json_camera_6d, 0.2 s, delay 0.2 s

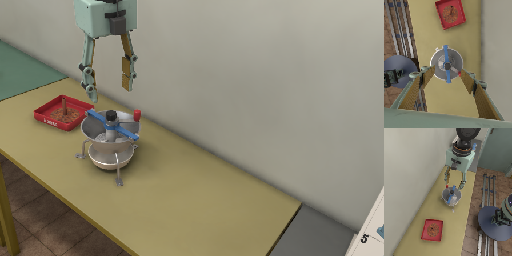R -214 -107 937, -10 78 62, 76 -34 55, 89. Camera 714, 12 -82 -55
{"arm": {"position": [-0.214, -0.107, 0.937], "rotation": [-0.638, -0.522, 0.566, 0.764, -0.338, 0.549], "gripper": 0.089}}

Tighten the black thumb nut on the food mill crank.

{"arm": {"position": [-0.220, -0.132, 0.885], "rotation": [-0.632, -0.588, 0.505, 0.774, -0.457, 0.438], "gripper": 0.089}}
